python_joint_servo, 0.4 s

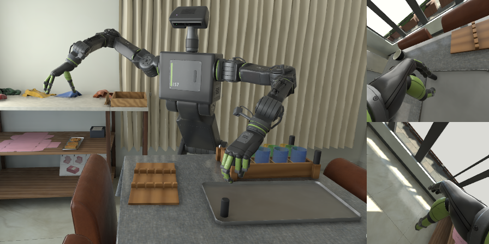R joints 31 120 -37 119 77 -54 63, 356 -524 1007, 0 0 -100, 78 -63 0, 96, tips 15 -12 123, 21 106 124, 4 106 125, -13 107 122, -28 104 102. L joints 90 52 -106 60 119 -43 -33, 619 373 863, -1 -1 -100, -87 49 0, 37, tips 15 -21 124, 23 -73 126, 6 -73 125, -10 -40 66, -21 -39 60. Torso joints 375. Base. Camera 1437 520 1219, -91 -35 -24, -37 93 4
right.servo_j([0.539, 2.088, -0.646, 2.083, 1.350, -0.951, 1.106])
right.gripper.move(0.096)
right.move_thumb(0.015, -0.012, 0.123)
right.move_index(0.021, 0.106, 0.124)
right.move_middle(0.004, 0.106, 0.125)
right.move_ring(-0.013, 0.107, 0.122)
right.move_little(-0.028, 0.104, 0.102)
left.servo_j([1.570, 0.903, -1.854, 1.046, 2.074, -0.757, -0.575])
left.gripper.move(0.037)
left.move_thumb(0.015, -0.021, 0.124)
left.move_index(0.023, -0.073, 0.126)
left.move_middle(0.006, -0.073, 0.125)
left.move_ring(-0.010, -0.040, 0.066)
left.move_little(-0.021, -0.039, 0.060)
torso.move(0.375)
base.move(0.000, 0.000, 0.000)

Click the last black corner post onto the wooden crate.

right.servo_j([0.541, 2.090, -0.649, 2.084, 1.351, -0.949, 1.106])
left.servo_j([1.498, 0.714, -1.861, 0.808, 2.032, -0.681, -0.429])
